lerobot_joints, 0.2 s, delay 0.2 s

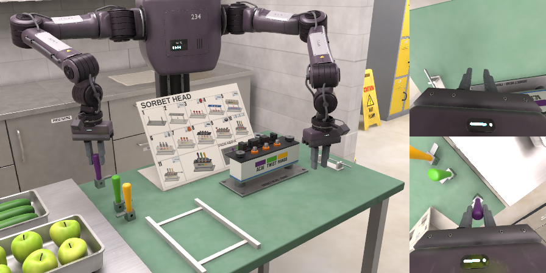R joints 102 82 -120 116 -72 -6 -33, 366 -377 124, 0 0 -100, -41 -91 0, 22. L joints 87 38 -113 70 -65 7 -57, 560 288 74, 0 0 -100, 0 -100 0, 26. Torso joints 852. Base. Camera 1497 -428 604, -88 31 -36, 34 94 -2
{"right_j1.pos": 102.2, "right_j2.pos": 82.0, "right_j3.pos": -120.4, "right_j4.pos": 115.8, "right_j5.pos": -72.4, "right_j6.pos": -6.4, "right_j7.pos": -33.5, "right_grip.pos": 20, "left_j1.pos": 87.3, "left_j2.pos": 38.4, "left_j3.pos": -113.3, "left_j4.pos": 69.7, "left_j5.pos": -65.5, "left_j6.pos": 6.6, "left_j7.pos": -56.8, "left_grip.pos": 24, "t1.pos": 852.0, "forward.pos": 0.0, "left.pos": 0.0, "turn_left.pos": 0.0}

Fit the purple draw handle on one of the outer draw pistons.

{"right_j1.pos": 102.7, "right_j2.pos": 70.4, "right_j3.pos": -113.7, "right_j4.pos": 122.7, "right_j5.pos": -77.5, "right_j6.pos": -3.0, "right_j7.pos": 1.8, "right_grip.pos": 9, "left_j1.pos": 87.3, "left_j2.pos": 38.4, "left_j3.pos": -113.3, "left_j4.pos": 69.6, "left_j5.pos": -65.5, "left_j6.pos": 6.6, "left_j7.pos": -56.8, "left_grip.pos": 24, "t1.pos": 852.1, "forward.pos": 0.0, "left.pos": -0.1, "turn_left.pos": 0.0}
